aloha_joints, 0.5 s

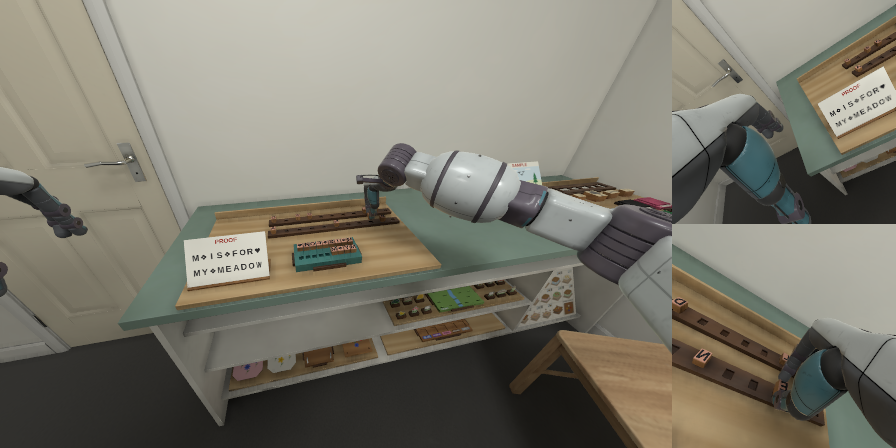R joints 114 53 -74 92 51 -68 51, 915 -335 872, 9 -1 -100, 98 -16 10, 5, tips 22 39 153, 24 75 155, 9 54 85. L joints 103 69 -36 126 72 -97 47, 637 333 1045, 0 0 -100, -100 0 0, 119, tips 22 14 152, 30 -130 154, 6 -130 154. Torso joints 281. Base. Head -16 31. Camera 264 -24 1253, 82 -23 -52, -27 -96 0
[1.791, 1.208, -0.634, 2.206, 1.265, -1.687, 0.817, 1.00, 0.022, 0.014, 0.152, 0.030, -0.130, 0.154, 0.006, -0.130, 0.154, 1.995, 0.930, -1.289, 1.614, 0.892, -1.192, 0.897, 0.04, 0.022, 0.039, 0.153, 0.024, 0.075, 0.155, 0.009, 0.054, 0.085, 0.281, 0.000, 0.000, 0.000, -0.272, 0.546]

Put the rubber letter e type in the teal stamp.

[1.793, 1.206, -0.633, 2.205, 1.266, -1.689, 0.817, 1.00, 0.022, 0.014, 0.152, 0.030, -0.130, 0.154, 0.006, -0.130, 0.154, 2.026, 0.923, -1.291, 1.855, 0.838, -1.360, 1.090, 0.00, 0.022, 0.049, 0.150, 0.026, 0.065, 0.152, 0.009, 0.055, 0.079, 0.280, 0.000, 0.000, 0.000, -0.270, 0.546]
